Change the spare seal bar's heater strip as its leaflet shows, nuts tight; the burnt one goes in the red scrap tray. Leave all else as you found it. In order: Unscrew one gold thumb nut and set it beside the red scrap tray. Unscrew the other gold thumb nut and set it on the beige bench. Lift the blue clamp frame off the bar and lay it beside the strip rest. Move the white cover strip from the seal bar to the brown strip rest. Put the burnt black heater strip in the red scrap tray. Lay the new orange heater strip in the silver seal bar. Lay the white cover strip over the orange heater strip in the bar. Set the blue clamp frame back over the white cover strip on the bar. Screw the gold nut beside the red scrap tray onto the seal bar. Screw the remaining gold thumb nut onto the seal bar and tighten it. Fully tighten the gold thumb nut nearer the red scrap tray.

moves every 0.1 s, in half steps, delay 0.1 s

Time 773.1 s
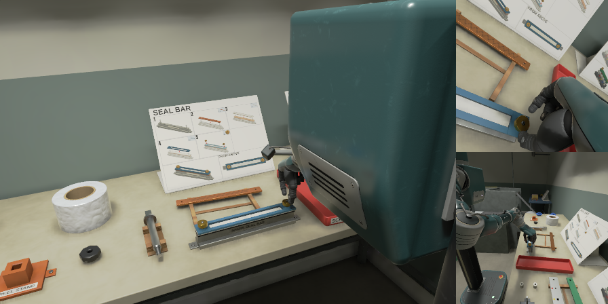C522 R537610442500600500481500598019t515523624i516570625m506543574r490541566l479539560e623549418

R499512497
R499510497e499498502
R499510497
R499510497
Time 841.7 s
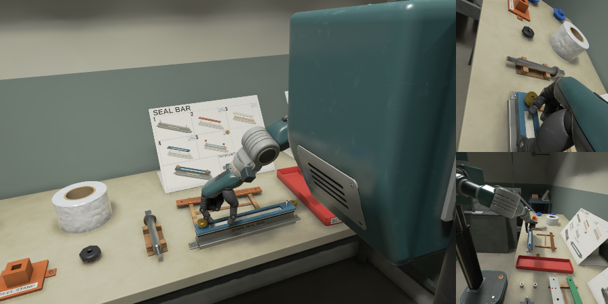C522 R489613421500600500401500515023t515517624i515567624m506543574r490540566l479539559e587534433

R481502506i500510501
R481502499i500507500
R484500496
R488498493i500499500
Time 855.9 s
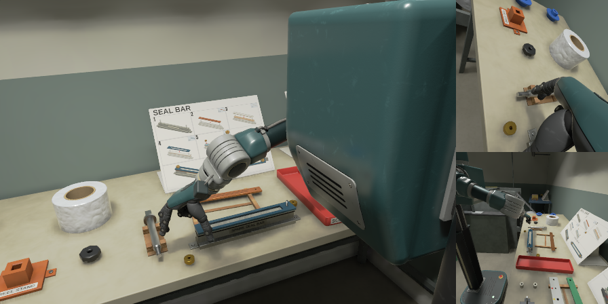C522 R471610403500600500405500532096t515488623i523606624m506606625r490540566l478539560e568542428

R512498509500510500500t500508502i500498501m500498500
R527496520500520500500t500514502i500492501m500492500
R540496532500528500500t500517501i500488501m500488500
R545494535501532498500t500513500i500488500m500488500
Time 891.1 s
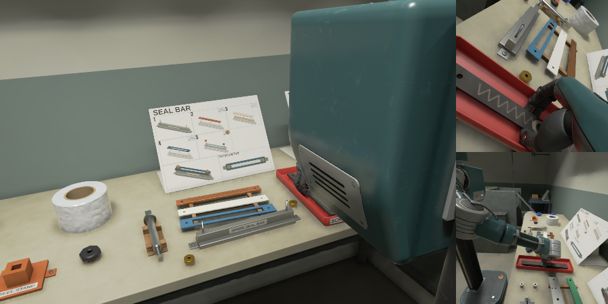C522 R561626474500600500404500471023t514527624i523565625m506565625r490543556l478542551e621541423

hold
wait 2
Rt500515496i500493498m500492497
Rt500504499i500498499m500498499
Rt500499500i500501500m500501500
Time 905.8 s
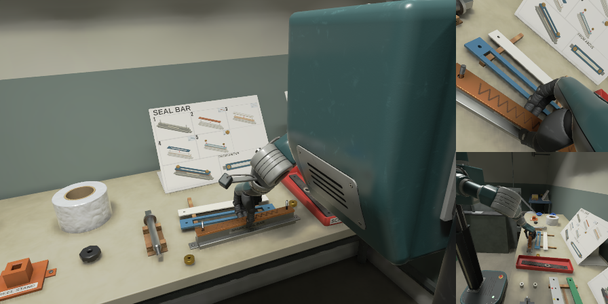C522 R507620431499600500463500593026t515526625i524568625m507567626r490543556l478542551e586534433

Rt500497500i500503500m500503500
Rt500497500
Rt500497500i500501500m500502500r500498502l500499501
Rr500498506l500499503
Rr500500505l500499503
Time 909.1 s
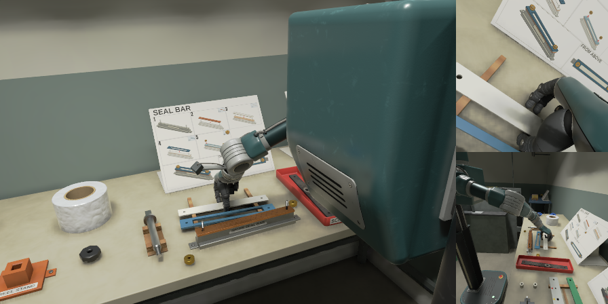C522 R492625461500600500474500597038t515521625i524574625m506573625r490540566l479539559e571538431

Rt500505500i500496500m500495500
Rt500500499i500496500m500499500
Ri500498500
Rt500510498i499497499m500496498r500500499l500500499
Rt501520496i499494499m500492497r500500497l500500497
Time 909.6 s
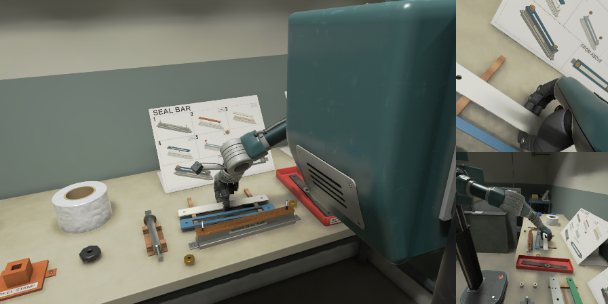C522 R492625461500600500474500597032t515522624i524570625m506570626r490540566l479539559e571538431

Rt502525493i499491498m500489496
Ri499490497r500500497
Ri499488497m499487496r500500497l501501498
Rl501501498
Rr500500497l501501498
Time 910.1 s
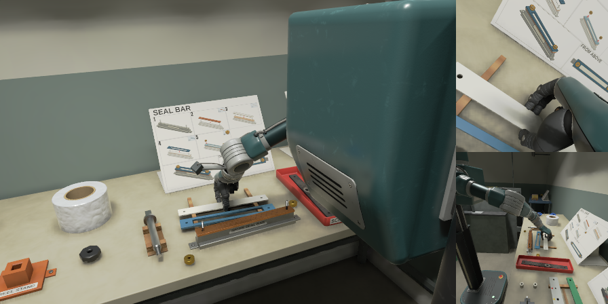C522 R492625461500600500474500597029t515526624i524570625m506570625r490540561l479540556e571538431

R499496497i498489497m500488496r500500497l500500498
R499484497
R499466497r500501498l500500498
R499444497e507462511
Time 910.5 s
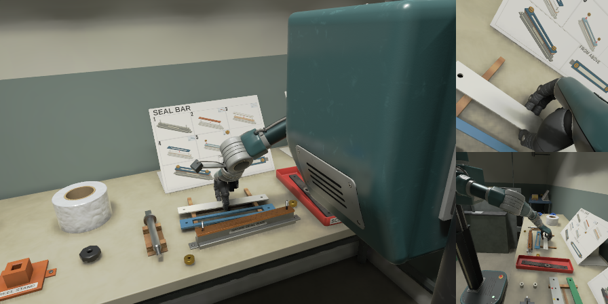C522 R492623461500600500474500597029t515526624i524569625m506569625r491540559l479540553e571537431

R501424496
R507412486r499501499l500501499
R516414468499498497500
R531442439500494494500e531460509
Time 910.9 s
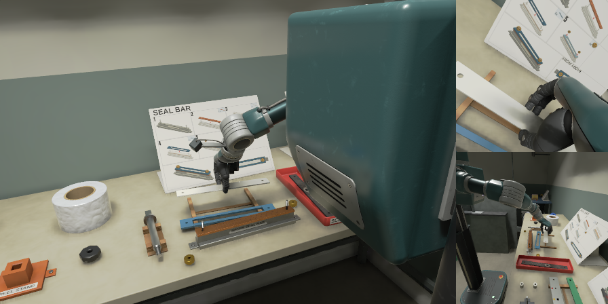C522 R493607459500600500474499597028t515526624i523569625m506569625r490541557l479541552e575528434

R544474416502490494500r500501499l500501499e528474506
R547494406502490494500e526490503
R546500408500492494500e523500502
R539512423500492494500e511506500
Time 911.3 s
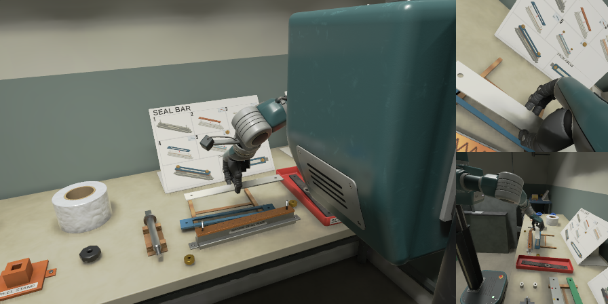C522 R503601439504600502467499595028t515526624i523569625m506569625r490542556l478542551e583522435

R530524443499494496500e501512498
R517534466e499520497
R506534483501498498500
R501522492
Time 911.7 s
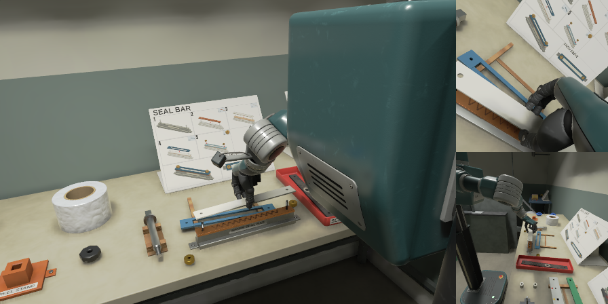C522 R507607431506600502464500593028t515526624i523569625m506569625r490542556l478542551e583525435

R499506496500500500500
R499500497
hold
hold
R496504499
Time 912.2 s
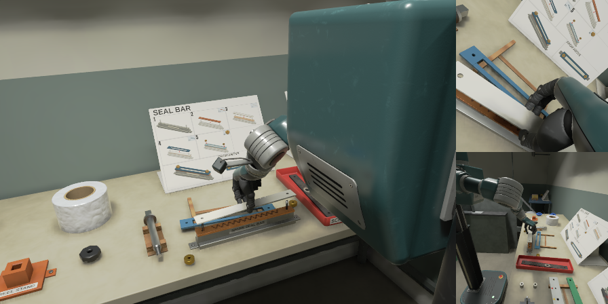C522 R507608431506600502464500593028t515526624i523569625m506569625r490542556l478542551e583526434

R496508499501498498500
R498510499
R499508497
R501506496
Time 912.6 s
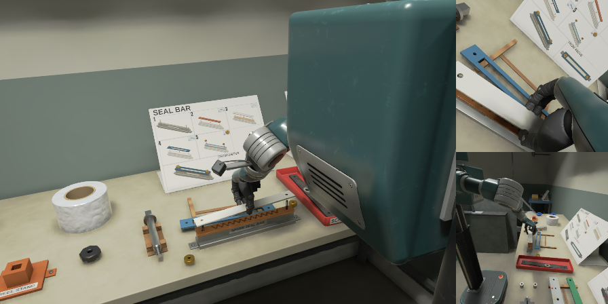C522 R507610431507600502464500593028t515526624i523569625m506569625r490542556l478542551e582527434

R501504498
R498504499
R496502499500502500500
R497502497500500500500
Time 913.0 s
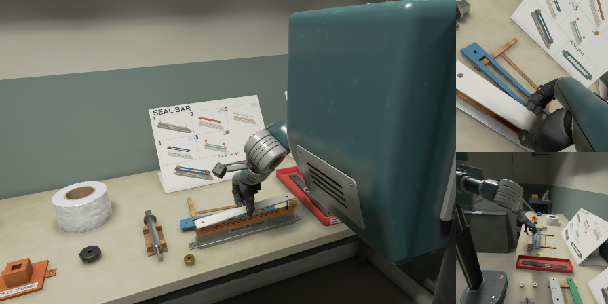C522 R507611431507600502464500593028t515526624i523569625m506569625r490542556l478542551e582528434

hold
R499500496
hold
hold
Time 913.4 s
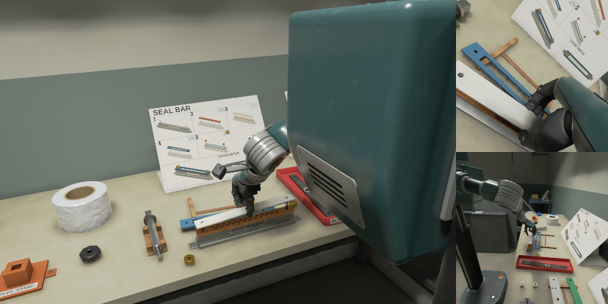C522 R507612431507600502464500593028t515526624i523569625m506569625r490542556l478542551e582528434

hold
R499500497499498502500
R500502500
R500506500499500504500
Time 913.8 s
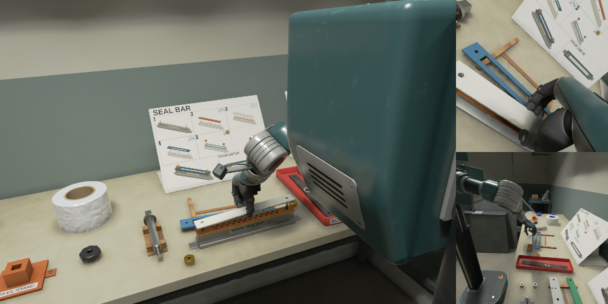C522 R507612431506600502463500593028t515526624i523569625m506569625r490542556l478542551e583528434

R500506500499500504500
R501504498
R499504497499498502500
R499502497499500504500
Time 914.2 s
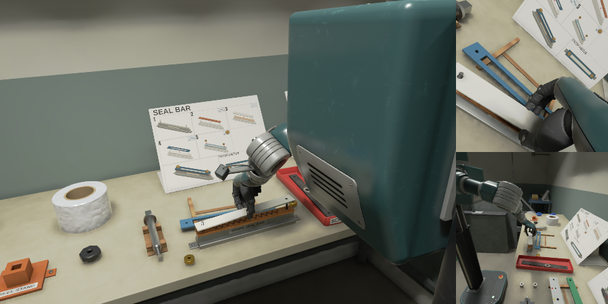C522 R507613431504600501463500593028t515526624i523569625m506569625r490542556l478542551e584529434

R501500498
R499500497
hold
R499500497
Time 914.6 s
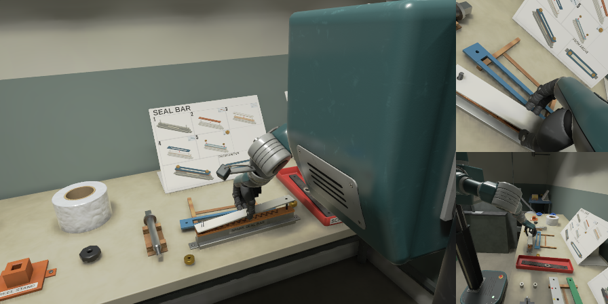C522 R507614431502600500463500593028t515526624i523569625m506569625r490542556l478542551e585530434

hold
hold
R499494497501500498500
R499490497501502496500
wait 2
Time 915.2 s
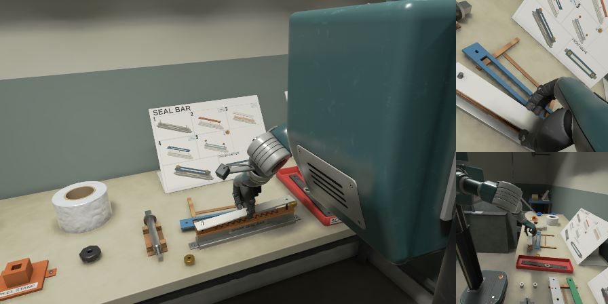C522 R507613431504600501463501593028t515526624i523569625m506569625r490542556l478542551e584529434

R501500498499500502500
R501502498498500506500
R501502498498498506500
R499502497499498504500
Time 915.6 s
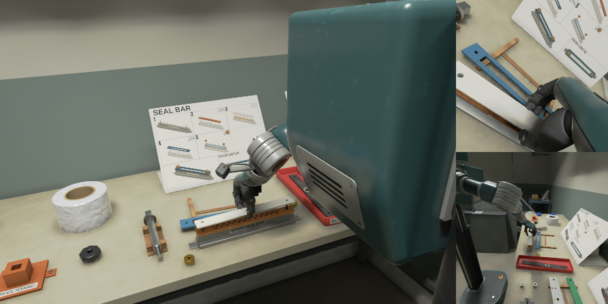C522 R507613431502600500464501593028t515526624i523569625m506569625r490542556l478542551e586530434

R499502497499500502500
R499502496501502503500
Re500500500
R501500498499500502500
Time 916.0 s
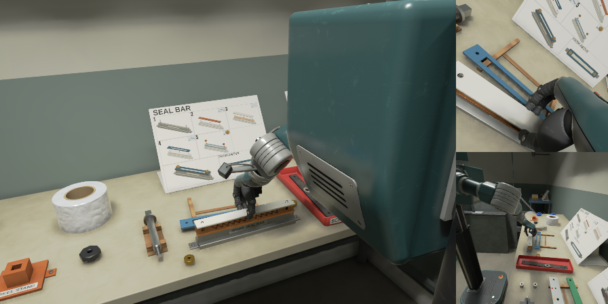C522 R507614431500600500463500593028t515526624i523569625m506569625r490542556l478542551e587531434

hold
hold
hold
R497500497
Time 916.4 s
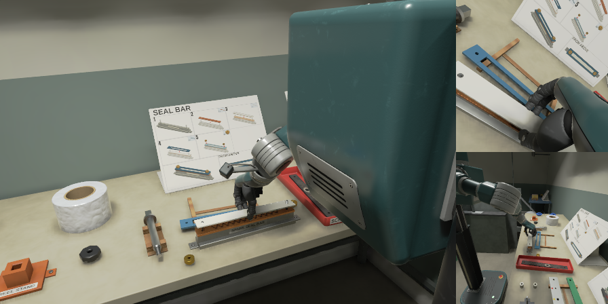C522 R507614431499600499463500593028t515526624i523569625m506569625r490542556l478542551e587530434

R497504497
R499508497
R499508497
R499506497
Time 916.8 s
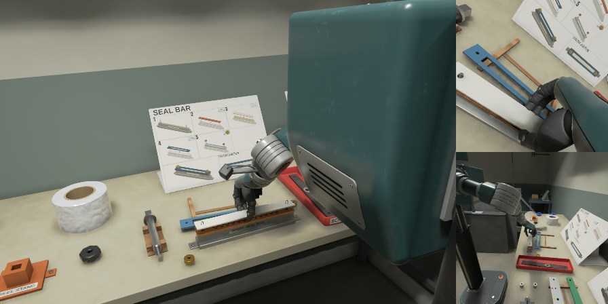C522 R507615431499600499463500593028t515526624i523569625m506569625r490542556l478542551e587531434

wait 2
Rt501522494i500490498r500501500
hold
R501500498
R501504498
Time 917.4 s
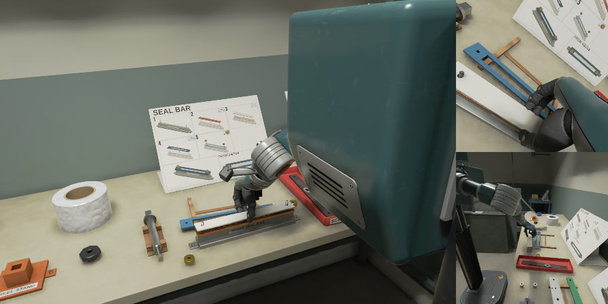C522 R507616431499600499463500593029t515526624i524570625m506569625r490543556l478542551e587532433

R501508498
R499510497
R499508497
R499508497
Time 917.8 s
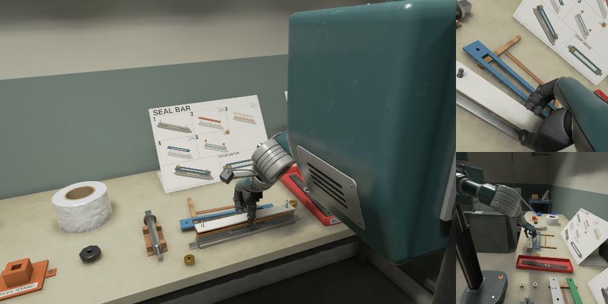C522 R507617431499600499463500593029t515526624i525570625m507569625r490543556l478542551e587533433

R499506497
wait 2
Rt501511497i499495499m499493498
Rt501500500i500499500m500499500
Rt500499500i500501500m500501500
Rt500499500i500502500m500502500
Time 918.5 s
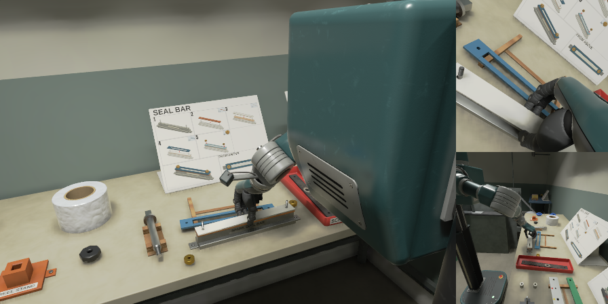C522 R507618431499600500463500593032t515523625i525571625m506570625r490543556l478542551e587534433

Rt500499500i500503500m500502500
R499502497t500498500i500503500m500503500
Rt500495500i500504500m500504500r500498503l500498503
Rt500496500i499502500m500503500r500497504l500499503
Ri499500500m500501500r500498506l501498506
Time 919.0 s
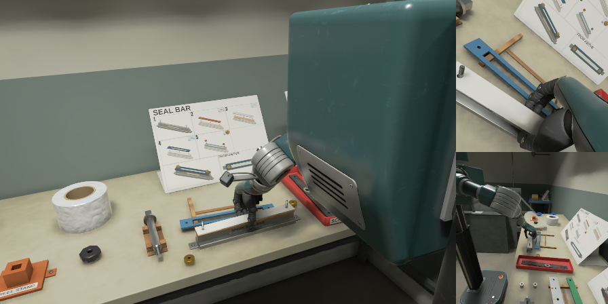C522 R507619431499600499463500593037t515522625i525574625m506574625r490543557l478542551e587534433

Rl500499504
R499490497r500500503l500500503e497486503
R499478497r500500502l500500502
R495460502r500500502
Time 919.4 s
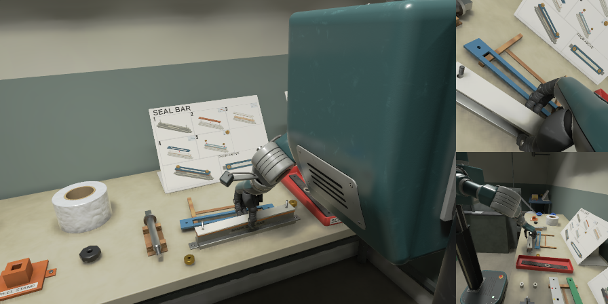C522 R507618431499600499463500593040t515519625i524574625m506575625r490540563l478540557e586533433

R490444511r500500502
R473448528501506498500t500497500i500504500m500503500r500500502l500500501
R452468550501514498500e459476502
R443496558501518498500
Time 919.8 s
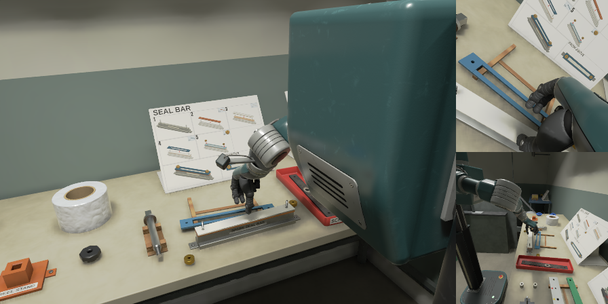C522 R505608434499600500465500594041t515519625i524575625m506575626r490540565l478540558e586527434

R453524547501514498500l501499501
R473542526501508498500
R490542511
R496530501
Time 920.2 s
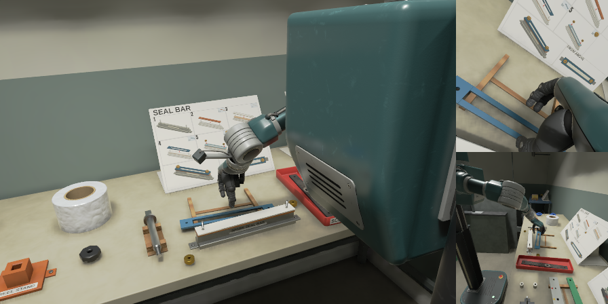C522 R495612445500600500475501597047t515516625i524578625m506578626r490540566l479539560e576529433

R499514497
hold
hold
hold
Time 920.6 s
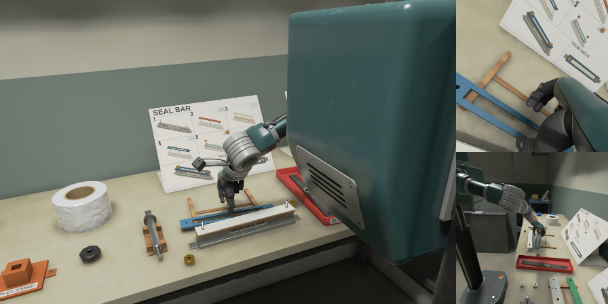C522 R495616445500600500475500597047t515516625i524578625m506578626r490540566l479539560e575532433

R499510497
R499522497
R499528497e493514495
R498530499e493512495
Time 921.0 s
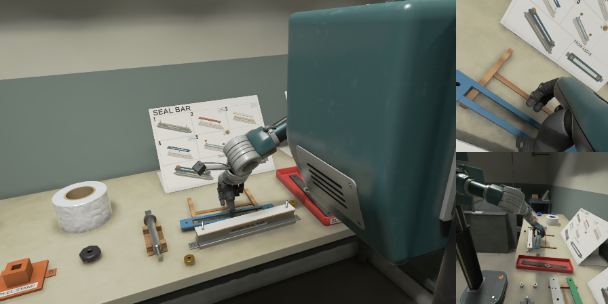C522 R495619445500600500475500597047t515516625i524578625m506578626r490540566l479539560e575534432

R496528499
R499524497
R499514497
hold
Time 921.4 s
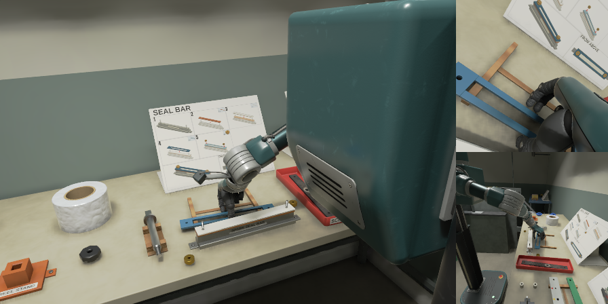C522 R495625446500600500475500597047t515516625i524578625m506578626r490540566l479539560e573537431

R499500497
Rt500503500i500497500m500497500
Rt500506500i500495500m500495500
Ri500495500m500495500
Rt500505500i500495500m500495500
